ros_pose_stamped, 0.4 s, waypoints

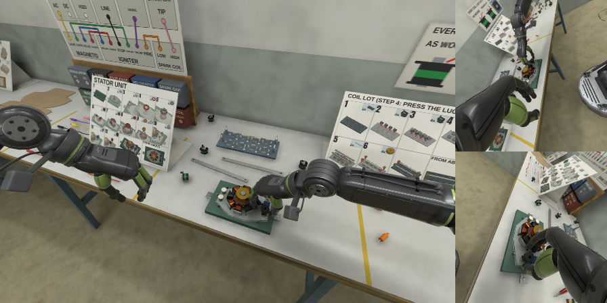R 455 -65 859, 1 0 -100, 52 85 1, 32, tips 15 23 124, 23 70 125, 5 69 124, -10 40 66, -22 40 59. L 361 254 1005, -1 1 -100, -36 93 1, 24, tips 15 -27 124, 24 -66 125, 6 -66 126, -10 -41 66, -21 -39 60. Base. Head 6 41. Camera 106 9 1381, 75 7 -66, 10 -100 0
right_pose: {position: {x: 0.4554, y: -0.0650, z: 0.8588}, orientation: {x: 0.271, y: 0.963, z: 0.002, w: 0.003}}
right_gripper: {position: 0.0319}
right_thumb: {thumb_x: 0.0146, thumb_y: 0.0228, thumb_z: 0.1242}
right_index: {index_x: 0.0233, index_y: 0.0704, index_z: 0.1253}
right_middle: {middle_x: 0.0052, middle_y: 0.0691, middle_z: 0.1244}
right_ring: {ring_x: -0.0100, ring_y: 0.0402, ring_z: 0.0658}
right_little: {little_x: -0.0218, little_y: 0.0398, little_z: 0.0586}
left_pose: {position: {x: 0.3606, y: 0.2538, z: 1.0047}, orientation: {x: 0.183, y: -0.983, z: -0.004, w: 0.005}}
left_gripper: {position: 0.0236}
left_thumb: {thumb_x: 0.0149, thumb_y: -0.0274, thumb_z: 0.1243}
left_index: {index_x: 0.0239, index_y: -0.0664, index_z: 0.1251}
left_middle: {middle_x: 0.0060, middle_y: -0.0657, middle_z: 0.1256}
left_ring: {ring_x: -0.0100, ring_y: -0.0406, ring_z: 0.0661}
left_little: {little_x: -0.0212, little_y: -0.0390, little_z: 0.0597}
base: {forward: 0.0000, left: 0.0000, turn_left: 0.000}
head: {pan: 0.099, tilt: 0.719}

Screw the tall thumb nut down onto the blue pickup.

right_pose: {position: {x: 0.4552, y: -0.0636, z: 0.8594}, orientation: {x: -0.021, y: 1.000, z: 0.003, w: 0.005}}
right_gripper: {position: 0.0314}
right_thumb: {thumb_x: 0.0147, thumb_y: 0.0234, thumb_z: 0.1242}
right_index: {index_x: 0.0233, index_y: 0.0702, index_z: 0.1255}
right_middle: {middle_x: 0.0057, middle_y: 0.0712, middle_z: 0.1252}
right_ring: {ring_x: -0.0100, ring_y: 0.0405, ring_z: 0.0653}
right_little: {little_x: -0.0208, little_y: 0.0388, little_z: 0.0594}
left_pose: {position: {x: 0.3601, y: 0.2532, z: 1.0053}, orientation: {x: 0.183, y: -0.983, z: -0.005, w: 0.004}}
left_gripper: {position: 0.0238}
left_thumb: {thumb_x: 0.0147, thumb_y: -0.0269, thumb_z: 0.1243}
left_ring: {ring_x: -0.0100, ring_y: -0.0407, ring_z: 0.0652}
left_little: {little_x: -0.0209, little_y: -0.0389, little_z: 0.0597}
base: {forward: 0.0000, left: 0.0001, turn_left: 0.000}
head: {pan: 0.101, tilt: 0.718}
